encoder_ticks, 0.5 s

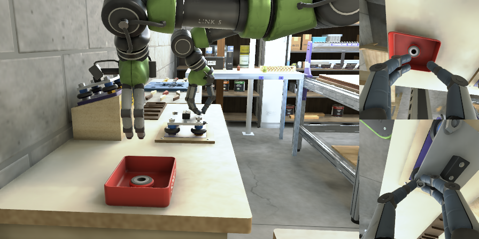R joints -18 36 37 -19 -108 -29, 575 -96 68, 1 0 -100, 68 73 0, 6, tips 0 -12 144, 12 12 146, -12 11 146. L joints 25 19 75 40 -94 90, 562 366 125, 0 0 -100, 38 -93 0, 32, tips 0 25 145, 12 -25 146, -12 -25 147. Torso joints 829. Base. Camera 259 896 291, 36 -90 -24, -93 -37 0
1843,2457,2470,1831,821,1720,6,0,-12,144,12,12,146,-12,11,146,2332,2259,2899,2507,974,3070,32,0,25,145,12,-25,146,-12,-25,147,829,0,0,2048

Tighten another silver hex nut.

1930,2452,2480,2281,824,2409,0,0,2,138,12,1,142,-12,2,142,2333,2258,2902,2507,973,3070,32,0,25,145,12,-25,146,-12,-25,146,829,0,0,2048
